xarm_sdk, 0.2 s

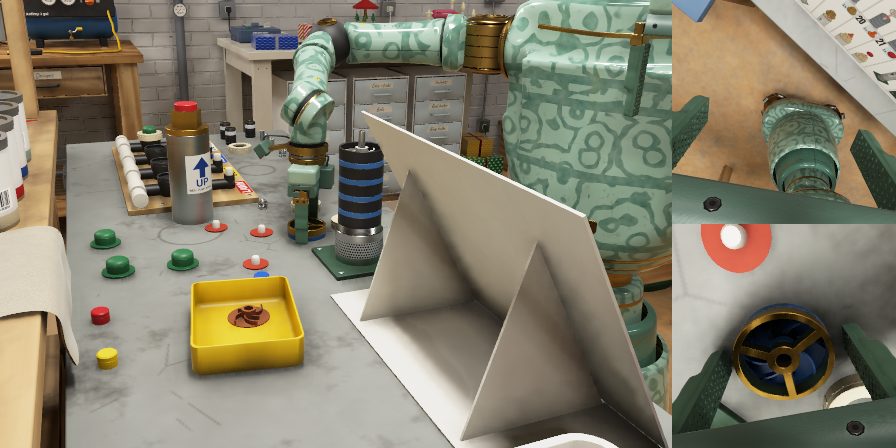R 480 -362 14, 0 -1 -100, -84 -54 0, 86. L 526 220 305, 0 0 -100, 0 -100 0, 110. Base. Camera 1263 372 430, -71 -61 -36, -65 76 1
right.set_servo_cartesian([479.5, -362.0, 14.2, -180.0, -0.5, -57.6])
right.set_gripper_position(668)
left.set_servo_cartesian([526.1, 219.9, 305.4, -180.0, 0.1, 0.0])
left.set_gripper_position(850)
base.move(0.0, 0.0, 0.0)

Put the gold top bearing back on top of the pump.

right.set_servo_cartesian([479.6, -362.4, 14.1, -179.9, -0.5, -57.6])
right.set_gripper_position(359)
left.set_servo_cartesian([526.0, 219.9, 305.4, -180.0, 0.0, 0.0])
